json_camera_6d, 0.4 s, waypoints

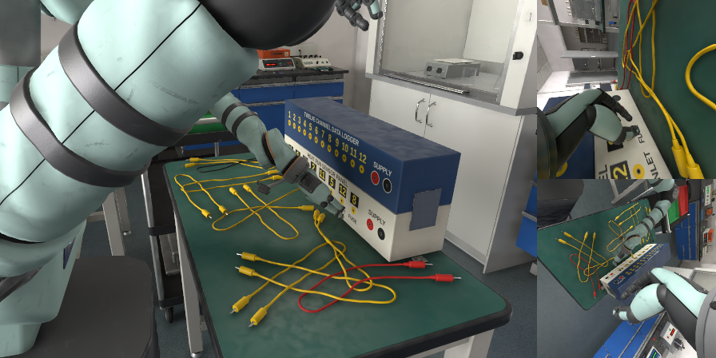R 117 -193 465, 55 83 8, -23 6 97, 8, tips 13 25 105, 13 54 105, 6 37 63. L 149 75 859, 62 58 53, -44 -30 85, 4, tips 13 -28 104, 13 -52 104, 5 -37 62. Base. Camera 458, -1 -92 -39
{"right": {"position": [0.117, -0.193, 0.465], "rotation": [-0.804, 0.548, -0.230, -0.234, 0.063, 0.970], "gripper": 0.008, "thumb": [0.013, 0.025, 0.105], "index": [0.013, 0.054, 0.105], "middle": [0.006, 0.037, 0.063]}, "left": {"position": [0.149, 0.075, 0.859], "rotation": [-0.647, 0.760, -0.067, -0.439, -0.299, 0.847], "gripper": 0.004, "thumb": [0.013, -0.028, 0.104], "index": [0.013, -0.052, 0.104], "middle": [0.005, -0.037, 0.062]}, "base": [0.000, 0.000, 0.000]}

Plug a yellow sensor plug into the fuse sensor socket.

{"right": {"position": [0.117, -0.193, 0.465], "rotation": [-0.804, 0.548, -0.230, -0.234, 0.063, 0.970], "gripper": 0.008, "thumb": [0.013, 0.025, 0.105], "index": [0.013, 0.054, 0.106], "middle": [0.005, 0.037, 0.062]}, "left": {"position": [0.149, 0.072, 0.857], "rotation": [-0.647, 0.760, -0.067, -0.439, -0.300, 0.847], "gripper": 0.008, "thumb": [0.012, -0.025, 0.104], "index": [0.013, -0.054, 0.105], "middle": [0.005, -0.037, 0.063]}, "base": [0.000, 0.000, 0.000]}
